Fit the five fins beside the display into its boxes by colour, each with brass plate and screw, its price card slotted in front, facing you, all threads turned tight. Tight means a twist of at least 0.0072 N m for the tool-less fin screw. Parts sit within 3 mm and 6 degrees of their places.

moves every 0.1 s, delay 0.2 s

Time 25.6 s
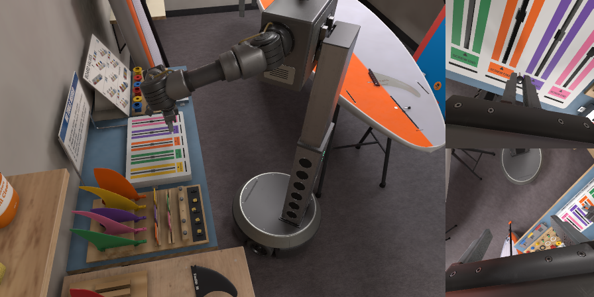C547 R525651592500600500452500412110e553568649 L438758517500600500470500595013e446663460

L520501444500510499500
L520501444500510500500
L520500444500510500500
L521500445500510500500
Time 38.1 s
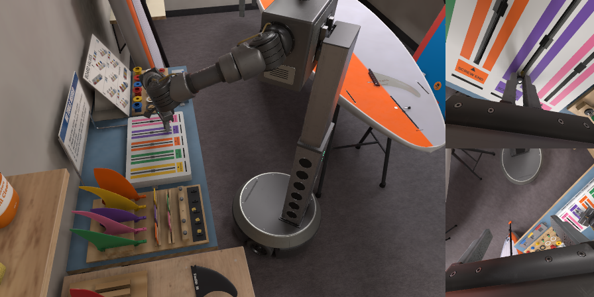C547 R525651592500600500452500412110e553568649 L430766532500600500448500586013e446674479

hold
hold
L500489500e496490499
L501479498e492479496
L504477487500503500500e492473486
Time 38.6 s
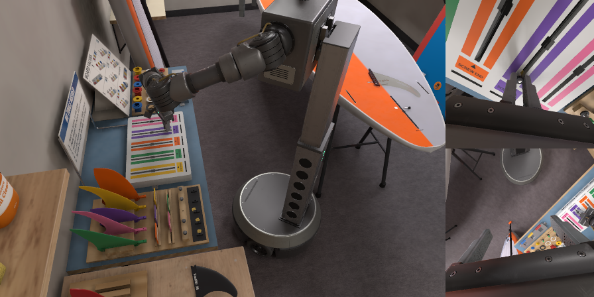C547 R525651592500600500452500412110e553568649 L430766532500600500446500584013e446674479

L510484474500506500500e496477474
L515492458500509500500e503486459
L519498448500510499500
L521500442500512499500
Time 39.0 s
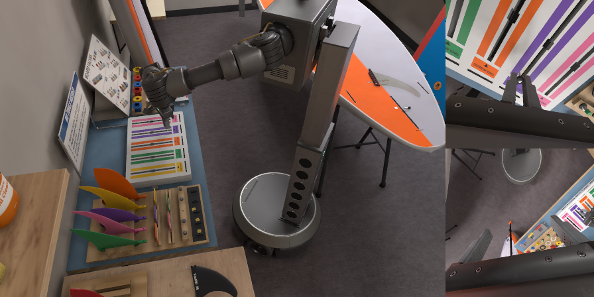C547 R525651592500600500452500412110e553568649 L431758527499600500450500586013e444665473

L521500442500512500500
L521500444500512500500
L521500443500512500500
L520500444500512500500
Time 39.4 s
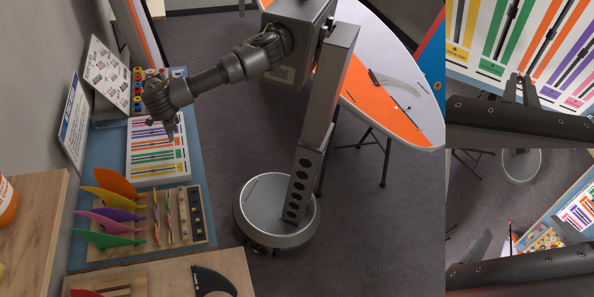C547 R525651591500600500452500412110e553568649 L440758502499600500466500594013e451661446

L521501443500512500500
L521500443500512499500
L521500443500512499500
L520500443500512500500
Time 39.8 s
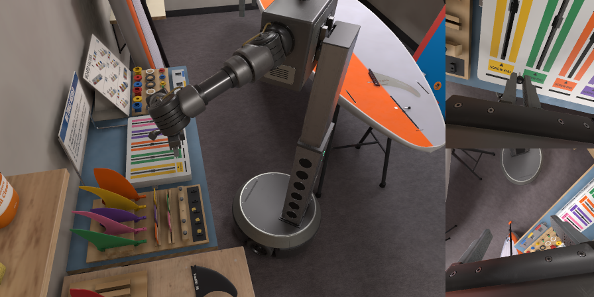C547 R525651592500600500452500412110e554568649 L447758482499600500480500598013e459657430

L520500443500512500500
L521500443500512500500
L521500443500512500500
L521500443500513500500
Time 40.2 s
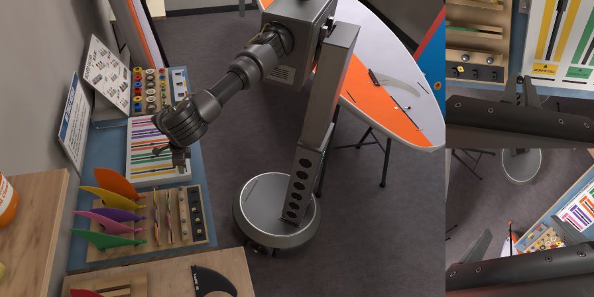C547 R525651592500600500452500412110e553568649 L455758458500600500497500600013e474650414

L520501445500512500500
L517508453500510501500
L513515464500508500500
L507518480500505500500
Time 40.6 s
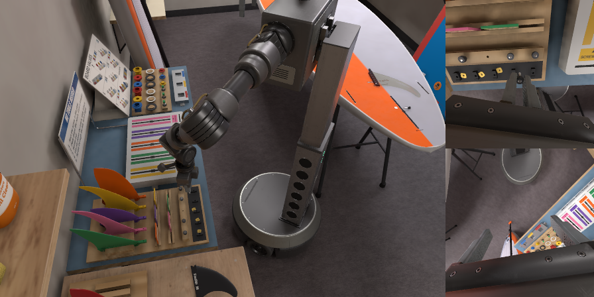C547 R525651592500600500452500412110e553568649 L465759433500600500516500599013e489640402

L502516492
L500511499
L500504501
hold
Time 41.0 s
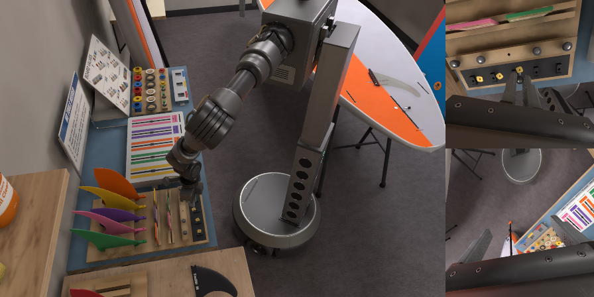C547 R525651592500600500452500412110e554568649 L467765425500600500522500598013e489641402

hold
hold
hold
hold
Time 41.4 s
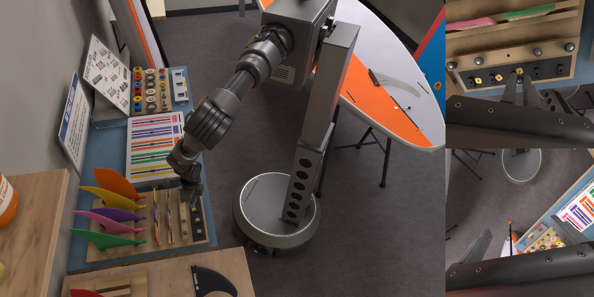C547 R525651592500600500452500412110e553568649 L467766425500600500522500598013e488642403

L500503500
L500506500
L501507500
L501505500500504500500
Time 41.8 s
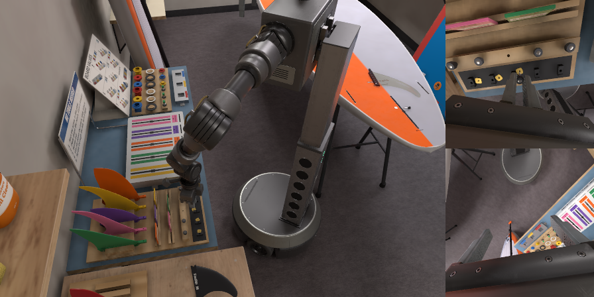C547 R525651592500600500452500412110e553568649 L467766425500600500522500598013e488642403

L500503500500523500500
L500502500500544500500
L500501500501555500500
L500500500501558500500
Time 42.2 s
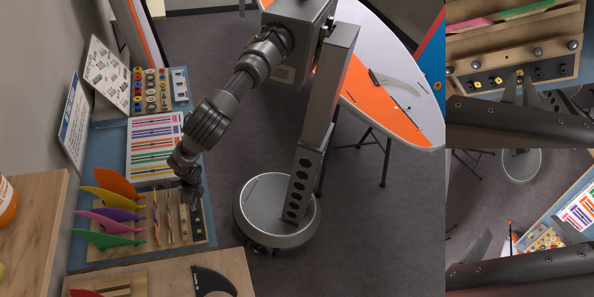C547 R525651592500600500452500412110e553568649 L467768425500600500533500594013e487643404

L500500500500559500500
L500500500500558500500
L500500501500558500500
L500500500500554500500
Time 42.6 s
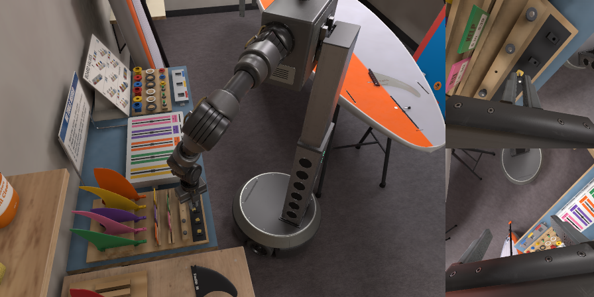C547 R525651592500600500452500412110e553568649 L467768425500600500591500542013e487643404

L501500500500536500500
hold
L500500500
hold
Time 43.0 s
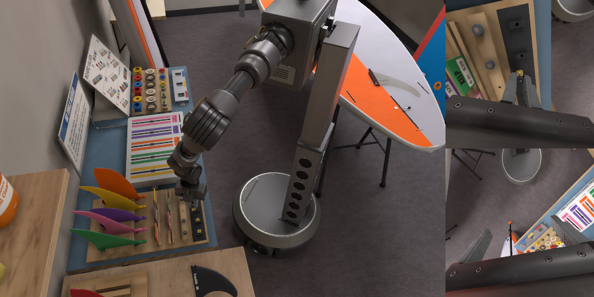C547 R525651592500600500452500412110e553568649 L467768425500600500596500474013e487643404

hold
L500488500
L500476502
L496465507
L491462515
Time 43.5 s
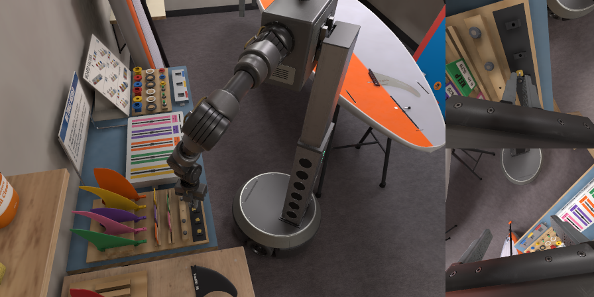C547 R525651592500600500452500412110e553568649 L467767425500600500596500472013e487642403

L482472530
L473488543
L467498551
L466501552500499499500
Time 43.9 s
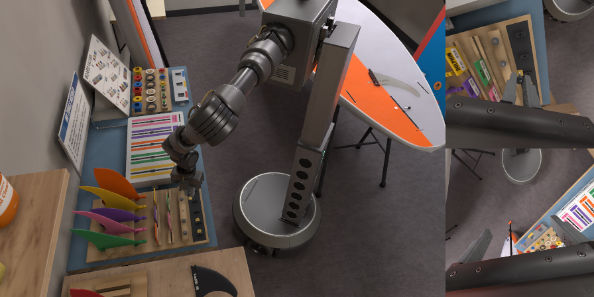C547 R526651592500600500452500412110e553568649 L464754431499600500596501472013e491637401

L466501552
L468500552500499500500
L468499551
L468499551e464520538
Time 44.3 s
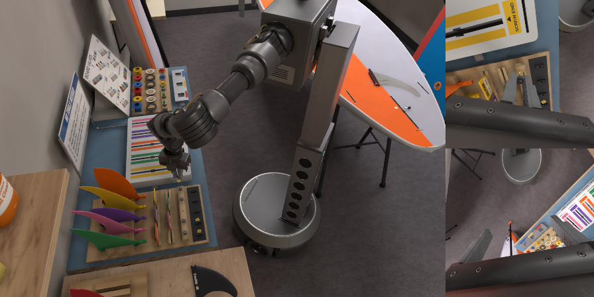C547 R525651592500600500452500412110e553568649 L450753452500600500596500473013e478648410

L467500553e464517542
L467500552500499500500e466515545
L468500552
L468500552
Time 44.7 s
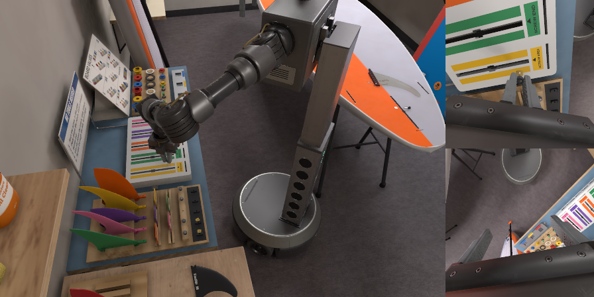C547 R525651592500600500452500412110e554568649 L437753473500600500596500473013e463657425

L468500551e471504553
L469501550500499501500e474500553
L471506546500499501500
L476513538
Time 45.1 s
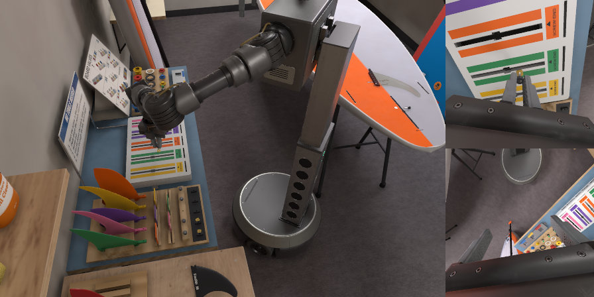C547 R525651592500600500452500412110e553568649 L424753494501600500597499474013e451661445

L486516522
L494516509
L499511501
hold
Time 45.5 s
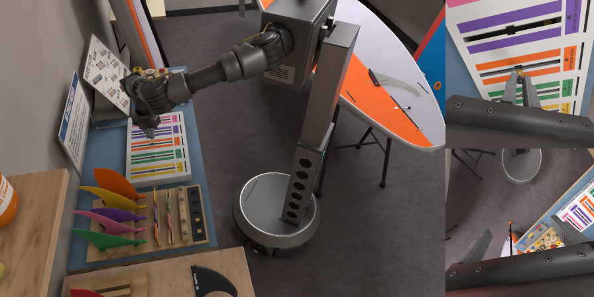C547 R525651592500600500452500412110e554568649 L415757509501600500597499475013e445664464

hold
hold
hold
hold
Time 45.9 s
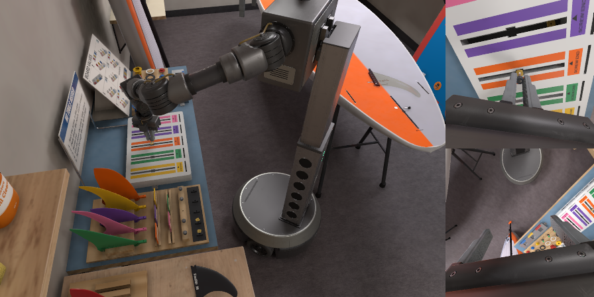C547 R525651591500600500452500412110e553568649 L414760509500600500597500475013e445665465

hold
hold
L501501499500498500500
L501503500
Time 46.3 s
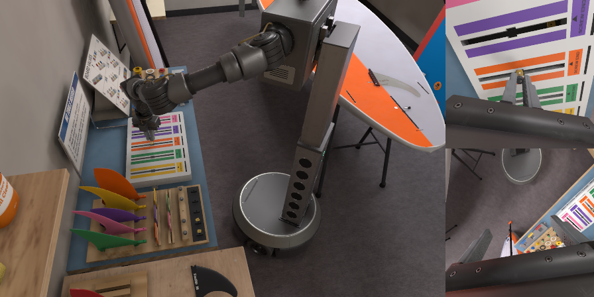C547 R525651592500600500452500412110e553568649 L414760510500600500597500475013e445665465

L501505500
L500505500
L500505500
L500500500
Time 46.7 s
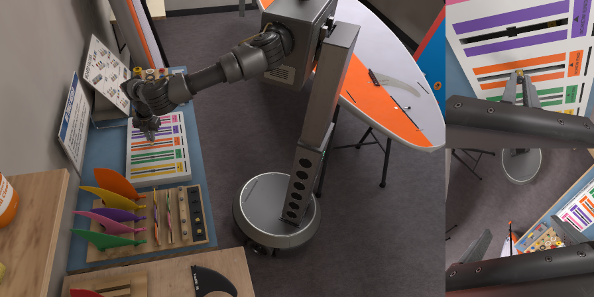C547 R525651592500600500452500412110e553568649 L415761510500600500597500476013e446666465

hold
hold
hold
hold
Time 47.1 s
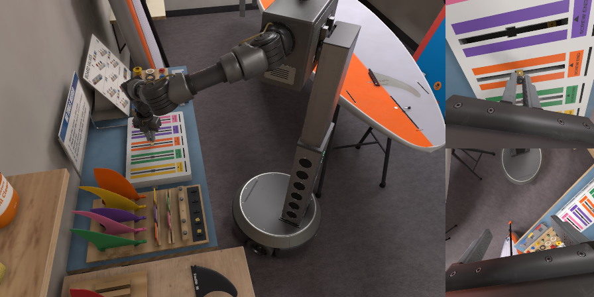C547 R525651592500600500452500412110e553568649 L415761509500600500597500476013e446666465

hold
hold
L500499499500501500500
hold
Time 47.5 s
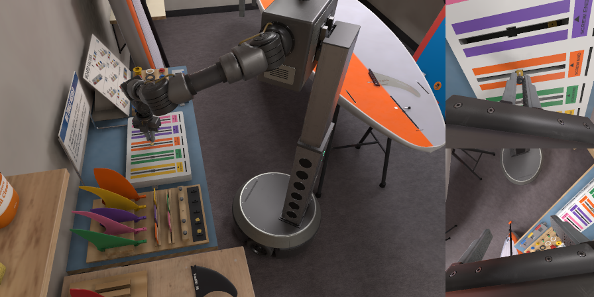C547 R525651592500600500452500412110e553568649 L415761509500600500597500476013e446666465

L500501499
L500503500
L501505500
L501505500
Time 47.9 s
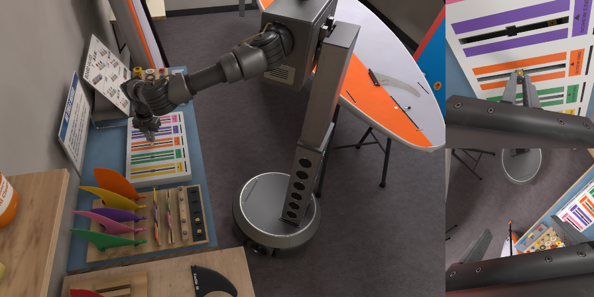C547 R525651592500600500452500412110e553568649 L414762509500600500597500476013e446666464

L500506500
L500506500
L500506500
L500505500
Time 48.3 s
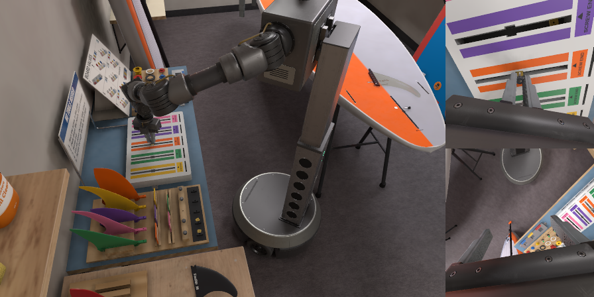C547 R525651592500600500452500412110e553568649 L414764509500600500597500476013e446667465

L500505500
L501504500
hold
hold
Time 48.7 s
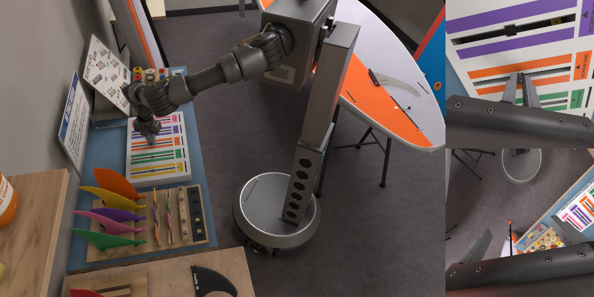C547 R525651592500600500452500412110e553568649 L414766509500600500597500476013e446668466

L500500500
L501500501
L503500501
L507500502
L512500502
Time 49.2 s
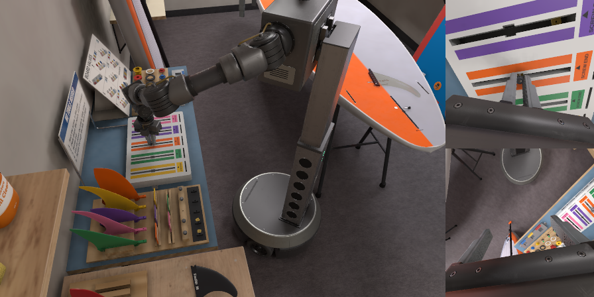C547 R525651592500600500452500412110e553568649 L415766509500600500597500476013e446669466

L518500503
L523500504
L525500504
L526500505
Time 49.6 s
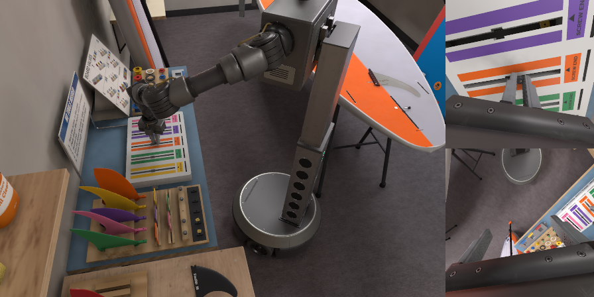C547 R525651592500600500452500412110e553568649 L420766510500600500597500475013e447669464

L524500504
L519500503
L514500502
L508500502
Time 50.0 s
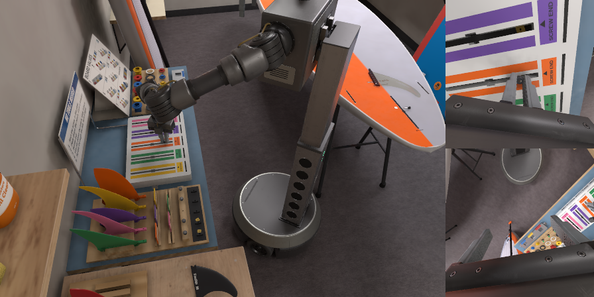C547 R525651592500600500452500412110e553568649 L430766512500600500597500476013e448670461

L504500501500489500500
L501500500500469500500
L500500500500453500500
L500500500499446500500
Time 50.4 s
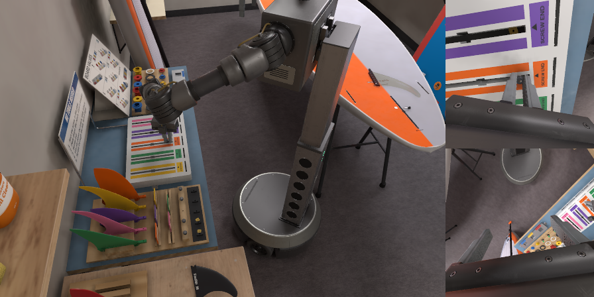C547 R525651592500600500452500412110e553568649 L433766512500600500599500486013e449671460

L500500500499445500500
L500500500500445500500
L500500500500445500500e501501499
L500500500500446500500
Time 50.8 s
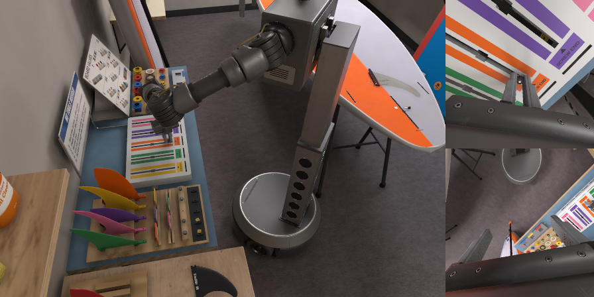C547 R525651592500600500452500412110e553568649 L433766512500600500582500557013e450674460

L500500500499446500500e500500500
L500500500499445500500e499498500
L500500500500445500500
L500500499500446500500e501501499
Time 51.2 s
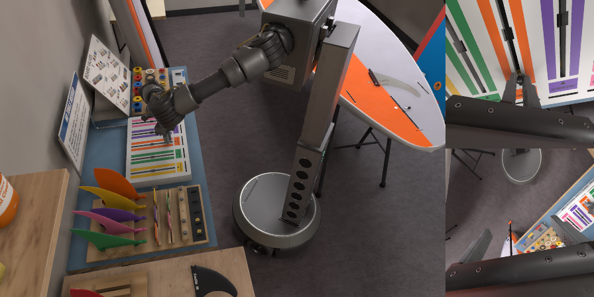C547 R525651592500600500452500412110e553568649 L433766512500600500520500598013e451675459

L501500499499457500500e499498500
L500498500499477500500
hold
L500498500
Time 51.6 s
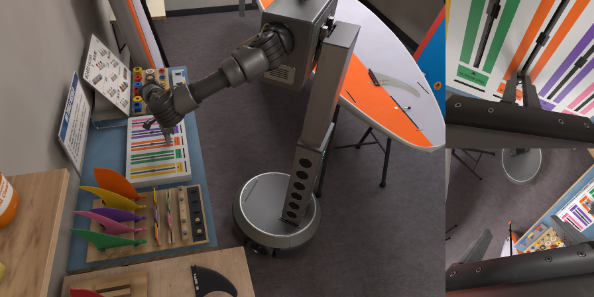C547 R525651592500600500452500412110e553568649 L433766512500600500456500590013e450674459

hold
hold
hold
L500490500e496488498
L500481498e493479496
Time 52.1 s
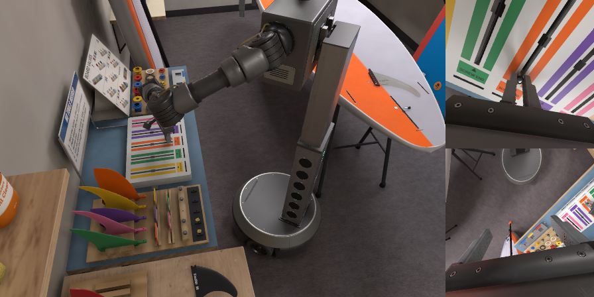C547 R525651592500600500452500412110e554568649 L433766512500600500454500589013e450674459

L504478490500502500500e497479486
L510484478500504500500e504485475
L516491462500507500500
L519497451500510500500
